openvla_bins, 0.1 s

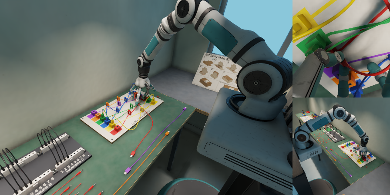R -31 -9 1045, -7 84 54, -83 -35 43, 40, tips 0 -5 145, 111 -36 130, 34 46 146, -8 19 150, -110 -36 130. Base. Camera 1367, 7 -84 -54

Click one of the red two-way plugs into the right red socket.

130 127 128 128 128 128 40 128 128 128 128 128 128 128 128 128 128 128 128 128 128 128 128 128 128
